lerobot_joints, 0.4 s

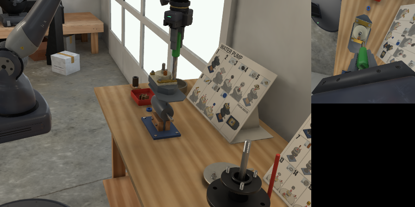R joints 23 44 42 0 95 -135, 584 -217 351, -1 0 -100, 92 38 -1, 25. Torso joints 501. Base. Camera -101 -1210 700, 47 77 -43, 86 -51 4
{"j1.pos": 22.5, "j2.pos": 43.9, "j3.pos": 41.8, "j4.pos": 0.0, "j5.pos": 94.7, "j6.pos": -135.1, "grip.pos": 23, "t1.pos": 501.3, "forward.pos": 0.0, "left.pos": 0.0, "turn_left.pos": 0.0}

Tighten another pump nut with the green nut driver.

{"j1.pos": 22.4, "j2.pos": 44.1, "j3.pos": 42.5, "j4.pos": -0.1, "j5.pos": 94.1, "j6.pos": -110.8, "grip.pos": 0, "t1.pos": 501.3, "forward.pos": 0.1, "left.pos": -0.2, "turn_left.pos": 0.0}
